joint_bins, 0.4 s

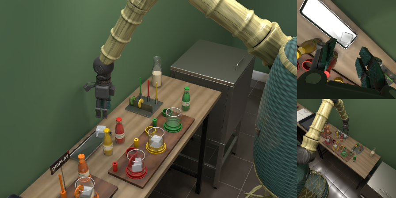R joints 127 8 -7 97 4 -25 -13, 784 -359 990, 8 0 -100, -2 -100 0, 58. Torso joints 793. Base. Camera 463 911 1946, 8 -82 -57, -100 -9 0

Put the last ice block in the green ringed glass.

104 128 132 112 129 136 130 133 128 128 128 128
